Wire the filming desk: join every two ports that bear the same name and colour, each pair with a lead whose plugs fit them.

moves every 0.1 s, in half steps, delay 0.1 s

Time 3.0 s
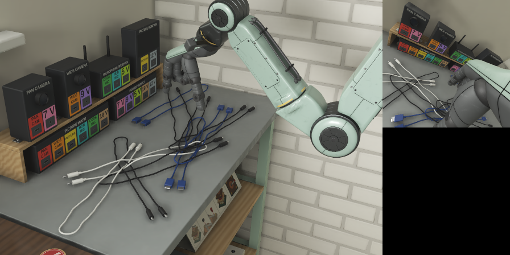C527 R499617521500600500434499575080t520487647i520621650m508552590r486548580e583617475

B546499485
B551499482
B553499483
B552499485
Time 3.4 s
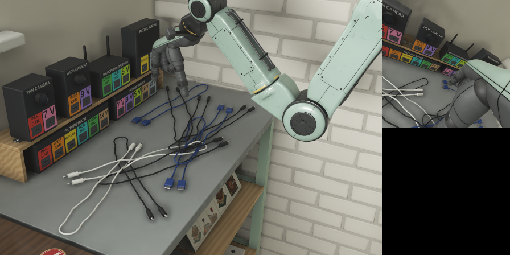C527 R489618544500600500438500579080t520487647i520621650m508552590r486548580e572617492

B547499486
B538500488
B528500492
B516500495
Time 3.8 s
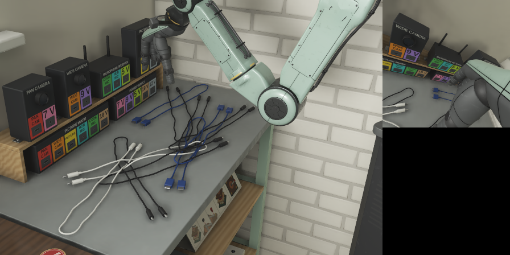C527 R481619565500600500441501581080t520487647i520621650m508552590r486548580e561617510

B505500500
B499500509
B499500521
R499500499 B500500532
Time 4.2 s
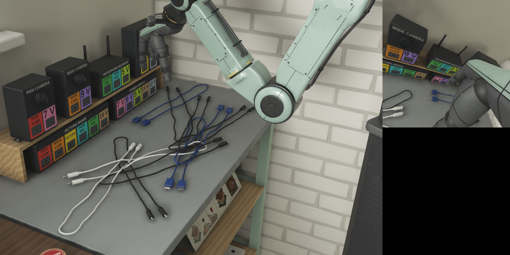C527 R479618564500600500440500580080t520487647i520621650m508552590r486548580e559617514

B500500542
R497502500 B500500550
B500500556
R502498496 B500500559
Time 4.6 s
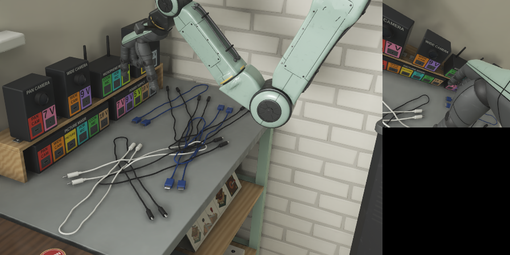C527 R468618547500600500430500571080t520487647i520621650m508552590r486548580e555617508

R500498497 B500500560
B500500560
B500500558
R500500500 B500500552
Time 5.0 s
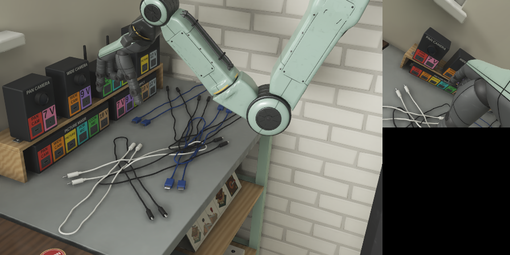C527 R458618520500600500418500557080t520487647i520621650m508552590r486548580e551617498

B500500545
B500500536
R501500502 B500500526
R499500504 B500500515
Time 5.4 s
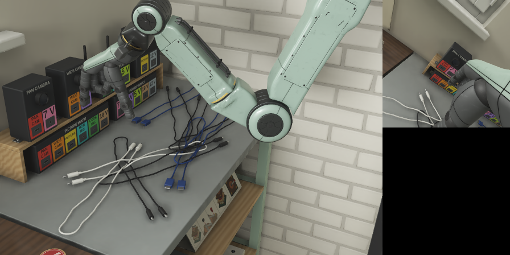C527 R454618501500600500411500546080t520487647i520621650m508552590r486548580e549617490

hold
R501500502
hold
hold
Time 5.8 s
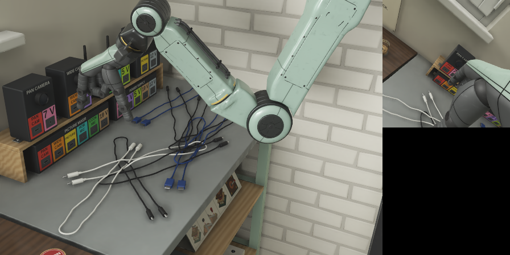C527 R454618499500600500411500545080t520487647i520621650m508552590r486548580e549617489

hold
R500502500
R500512500e500512500
R500528500e500528500
R500542500e502540499
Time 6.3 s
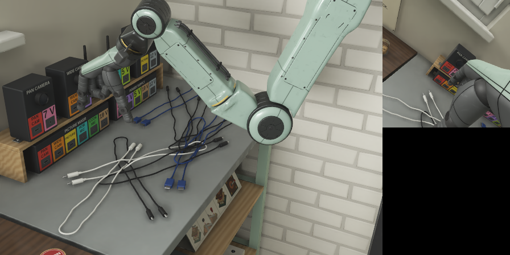C527 R454620499500600500411500545080t520487647i520621650m508552590r486548580e549617489

R500550500e506544500
R500548500e504542501
R500540500e500540500
R500538500e500540500
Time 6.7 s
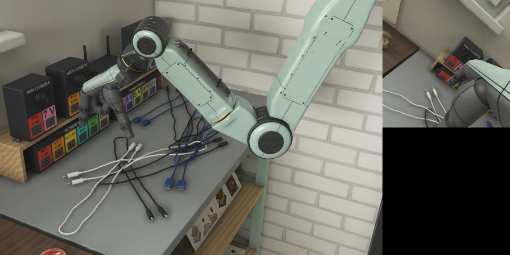C527 R454631499500600500411500545080t520487647i520621650m508552590r486548580e550627489

R500538500e500540500
R500540500e500540500
R500538500e498540501
R500534500e496540499
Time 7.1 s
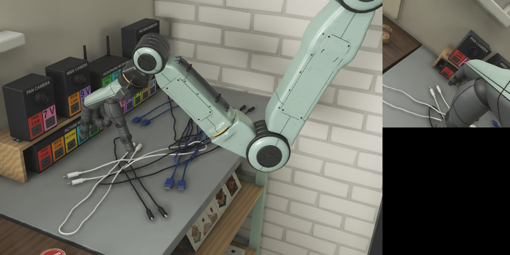C527 R454640499500600500411500545080t520487647i520621650m508552590r486548580e550636489

R500526500e492536501
Re494520500
hold
hold
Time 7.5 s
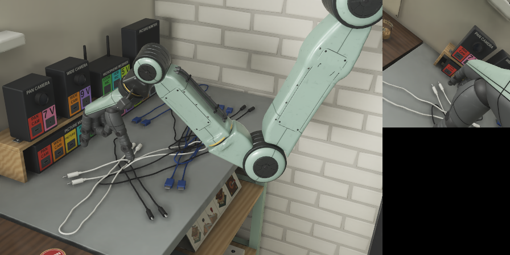C527 R454644499500600500411500545080t520487647i520621650m508552590r486548580e548643489

hold
hold
R505492522502498499500t500501500i499500500
R513484546504496499500t500504501i500496500
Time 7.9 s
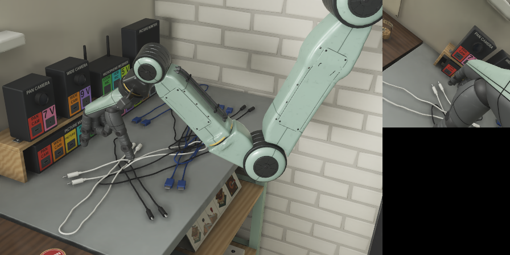C527 R454644499500600500410500544080t520487647i520621650m508552590r486548580e548642489

R520486573505492496500t500508501i500493500
R525492595509488495500t500510501i500490500
R527498613513486496500t500511501i500490500
R530502621515484495500t500511500i500490500
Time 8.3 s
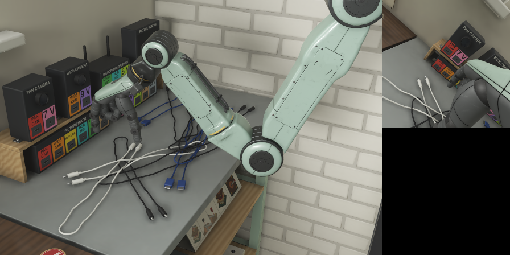C527 R459641517502600506407500538066t520496649i520611650m508552590r486548580e549642495

R532506622515484495500t500511500i500489496
R532506622513484496500t500510499i500489490
R532508620513486496500t500509496i501490485
R532510620516486497500t500510489i502491484
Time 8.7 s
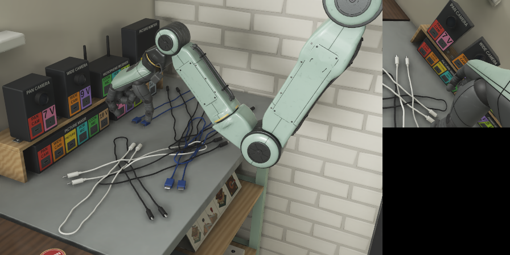C527 R466642545505599516403500526046t520509649i520596644m508552590r486548580e551642504

R532512622516486497500t501511482i502491489
R532512622514486497500t502508483i502491495
R532512620514486497500t501508490i501490499
R532514620515486499500t501508496i501495500
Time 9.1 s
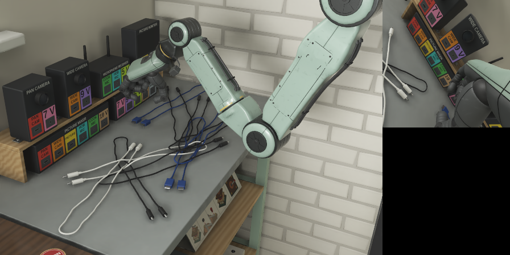C527 R473645572504596527401500515027t522522630i522585630m508552590r486548580e554641514

R530516621515484499500t500510499i500495500
R532516620515484499500i500497500
R532518620515486499500t500502500
R531518618515486501500t500501500i500498500
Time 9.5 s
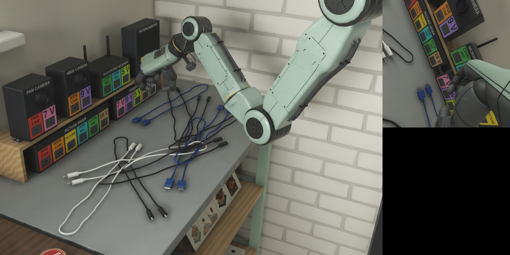C527 R480648600501593537400500503014t522532628i523578630m508552590r486548580e556638524

R531520618515486501500t500501500
R531522618515486501500t500504500
R529524619515486501500t500501499i500498499r500500499
R528524617515486501500t501505498i501494498m500500497r500500497
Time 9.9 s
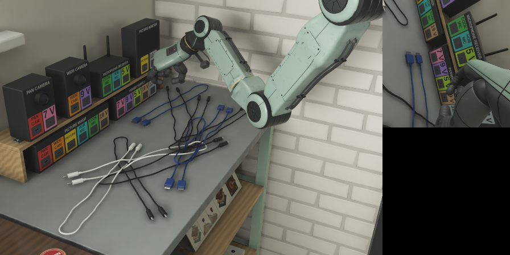C527 R487653627496589546400500492012t522534629i523577630m508552590r486548580e558633537

R527526611513486502500t500501500i500500501m499500500r501500500
R526528603513486502500t500502500i500498500m500500499r500500499
R522530592511490503500t500499501i499503501m500500502r500500502
R516532581509492503500r500500501
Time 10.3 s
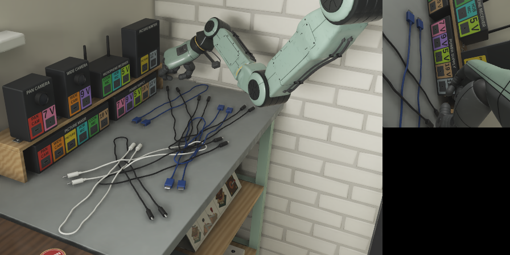C527 R493659652490584554402500481008t522536628i524575630m508552589r487549579e560624551

R511532559r500500501
R506530536i500501500
R499520517
R497508505
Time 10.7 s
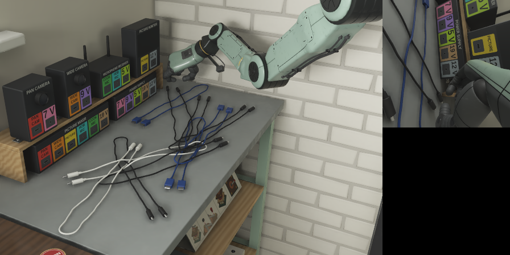C527 R495665664488582556402500479010t522536628i523577630m508552590r487548580e560615561

hold
hold
hold
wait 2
R497500499
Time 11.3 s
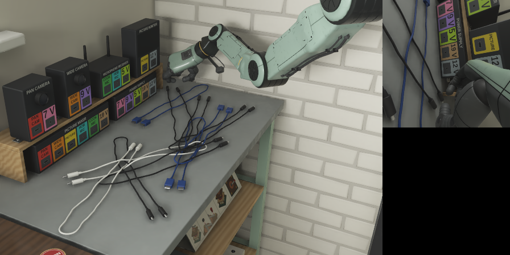C527 R495666664488582556402500479010t522536628i524577630m508552590r487548580e560615562

hold
hold
hold
R500506506499500503500
R498516513500502506500
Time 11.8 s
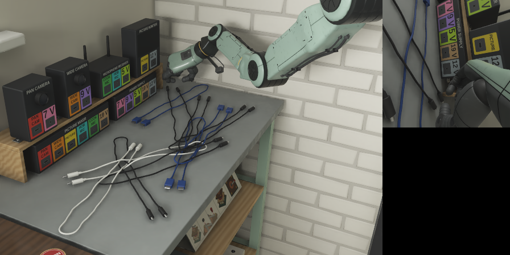C527 R495666664488582556402500479010t522536628i524577630m508552590r487548580e560615562

R498528520500504506500
R499538522500502506500
R499538515
R497534505
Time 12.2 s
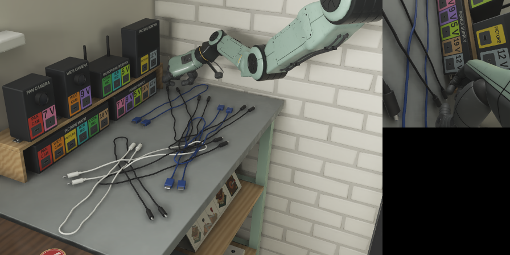C527 R494672667485582556402495480010t522536628i524577630m508552590r487548580e560609566

R496524499500500500500
R496516499
hold
Rt500500501
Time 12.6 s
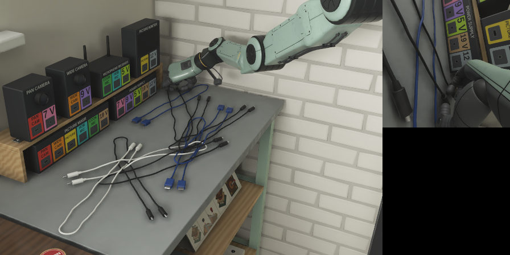C527 R493677668484582556402495480010t522536628i524577630m508552590r487548580e558605569

hold
R499508498
Ri500501501
Rt501499501
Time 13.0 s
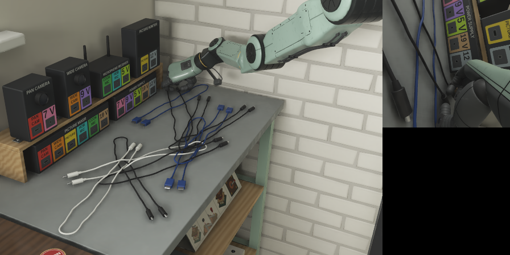C527 R493677668484581556402495480009t521536628i524577630m508552590r487548580e558605569

Rt501501501i500499501
Rt501504501i500495501
hold
Ri501495500
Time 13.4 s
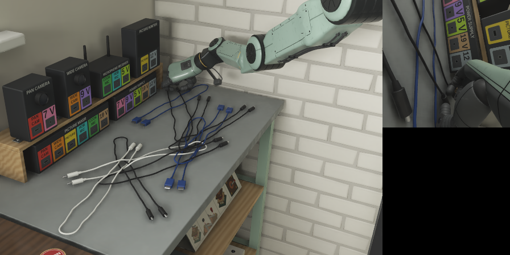C527 R493677668484581556402494480008t522537628i523576631m508552590r487548580e558605569

Ri501494500
Rt500501500
Rt500501500i500495500
Rt500503500i500495500
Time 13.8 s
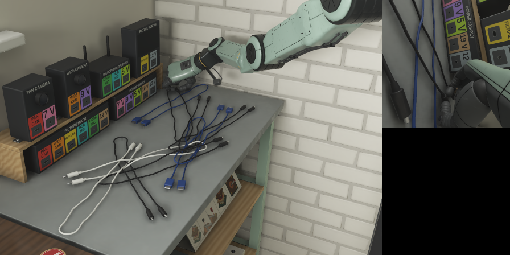C527 R493677668484581556402494480002t522540629i524570631m508552590r487548580e558605569

Rt500504500i500495500
Rt500501499i500499499
Rt501502498i501497498m500500497r500500498
Rt501503497i501496497m500499496r500500496
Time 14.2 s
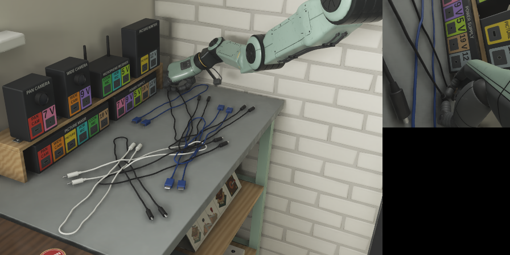C527 R493677668484581556402494480000t522541629i524568631m508552590r487548580e558605569

R502508499
R502502499t501504499m500500496r500500496
R502494499t500504499m500500496r500500497
R500486500m500500496r500500497
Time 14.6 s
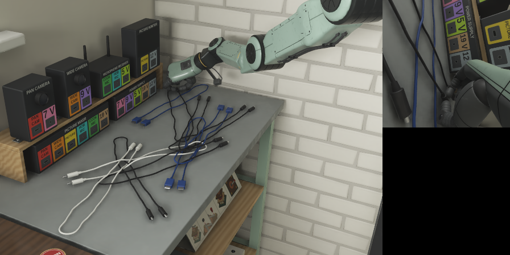C527 R493677668484582556402494480000t522541628i525568630m508552585r487549576e559605569

R500478500t500503499i500497499m500500496r500501497
R500484500t500501499i500498499r500501497
R500494500m500501499r500501498
Rr500501500
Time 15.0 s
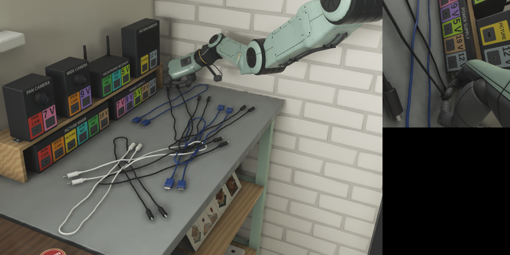C527 R493673668485582556402495480000t522541628i524568631m508552580r487549572e559607567

Rm500501501r500500501
R499498496t500503499i500497499m500500502r500500502
R497486484500496500500t501505499i501495498m500501500r499500500
R495472466500490500500t501507498i501493497m500501498r500501498
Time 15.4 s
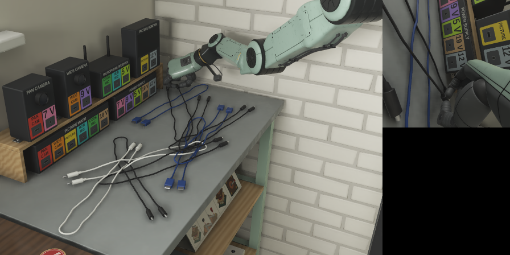C527 R493673668485582556402495480000t522541628i525568630m508553581r487550572e559608567

R491472442499480498500t501507497m500500497r500501497
R489480423499470498500t501509496i502491495m500500497r500501497
R487486416500466500500t501510495i502490494m500500497r500501497
R485490412500466500500t501512494i502489493
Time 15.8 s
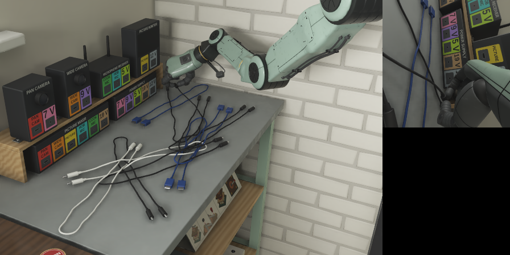C527 R491668656478582553406496466000t522541629i524568631m508553579r486551570e561617559

R485496412499466498500t502513494i503487493m500501498
R485498412499466498500t502515493i503486492
R485500412499466498500t502514493
R485504412499466498500t502514493i498485491
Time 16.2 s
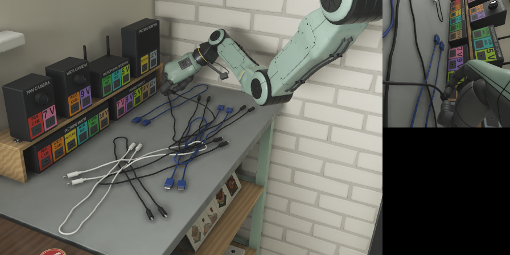C527 R488666637466582547417497444000t522543628i529567631m508554576r486552567e562625551

R484506413499466498500i497486491
R484506413499466498500
R485510412500466500500
R485512412500466500500t505514494
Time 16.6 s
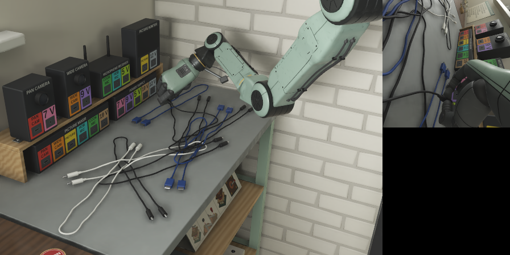C527 R484667617456582537434499425000t520543628i524567631m508554576r486552567e561630544

R486516414499466498500
R485520417499468498500
R486524427500472500500
R491526440500478500500
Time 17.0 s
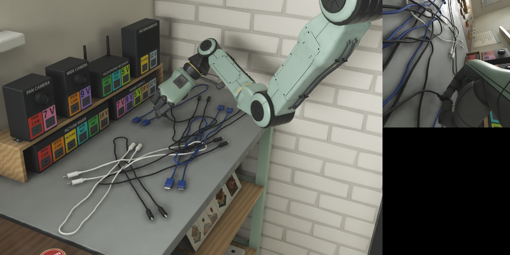C527 R481671598449582526454500411000t521543628i524567631m508554576r486552567e561634537

R494526462500488500500
R497524480
R499514492
hold
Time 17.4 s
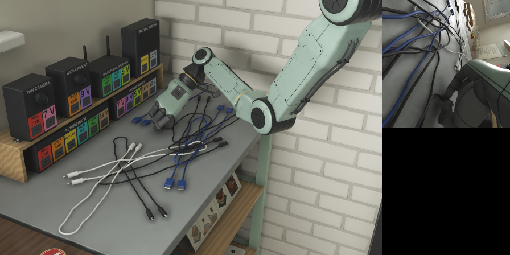C527 R479676588447582522463501407000t520543628i524567631m508554576r486552567e561636533

R500504500498500501500
hold
hold
R500502500
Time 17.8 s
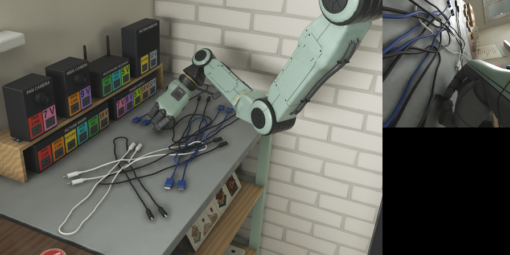C527 R479676588447582521464500407000t520543628i524567631m508554576r486552567e560636533

Rt504510496i502489494
Rt501503499i500497498
Rt500499500i500501500
hold
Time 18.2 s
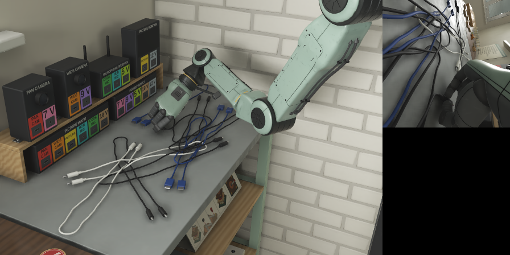C527 R479676588447582521464500407000t520543628i524567632m508554576r486552567e560636533

Rt501499500i500501500
Rt501499500i500501500
Rt500497500i499504500
Rt501492501i499510499m500499504r500498504
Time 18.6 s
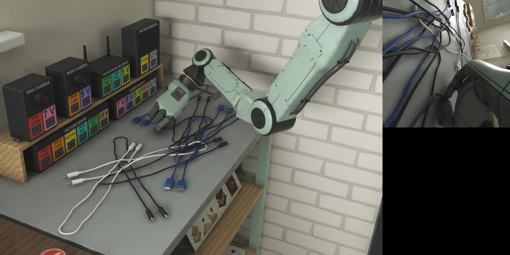C527 R479676588446582521464500407001t520541629i524568631m508554576r486552567e561636533

Rt502492500i499512499m500499507r500497507
Rt502495500m500500507r500497508
R500498500t502500500i500502500m500500507r500499507
R500490500t501502500i500498500m500500506r500500505
